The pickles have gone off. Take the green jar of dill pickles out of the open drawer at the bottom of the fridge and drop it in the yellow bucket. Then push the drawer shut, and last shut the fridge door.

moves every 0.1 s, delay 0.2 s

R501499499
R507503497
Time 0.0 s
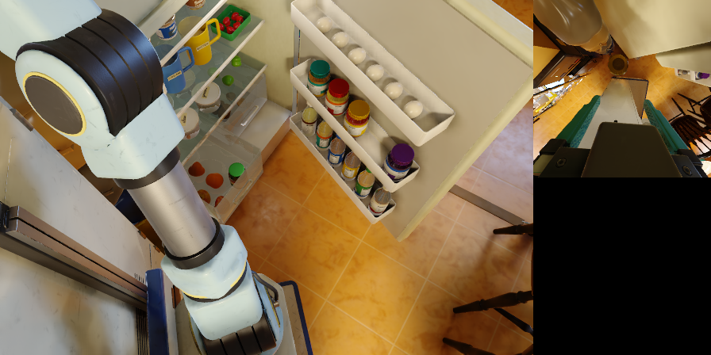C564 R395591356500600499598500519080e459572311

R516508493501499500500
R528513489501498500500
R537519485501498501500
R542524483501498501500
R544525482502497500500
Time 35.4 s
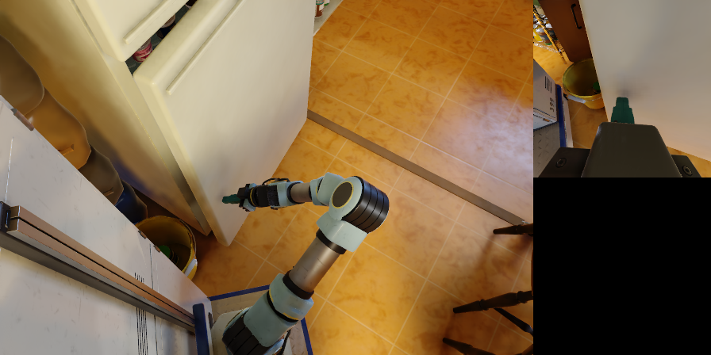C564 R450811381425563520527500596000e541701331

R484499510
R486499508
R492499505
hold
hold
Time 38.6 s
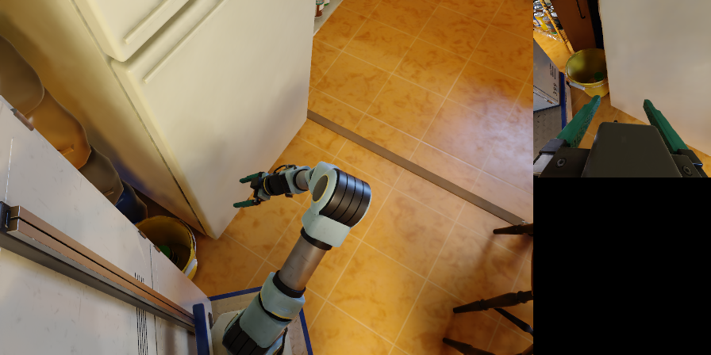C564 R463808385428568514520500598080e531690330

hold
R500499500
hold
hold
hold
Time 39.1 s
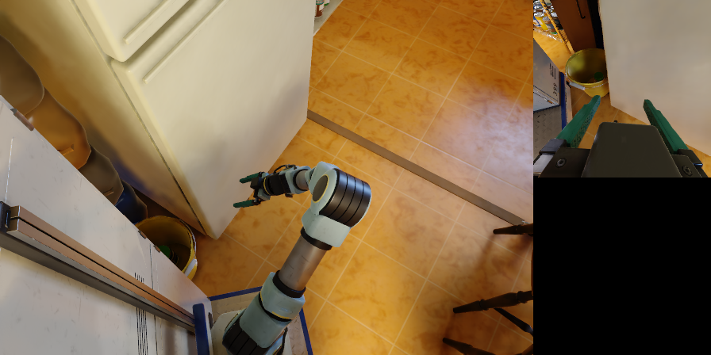C564 R463808385428568514520500598080e531690330

done
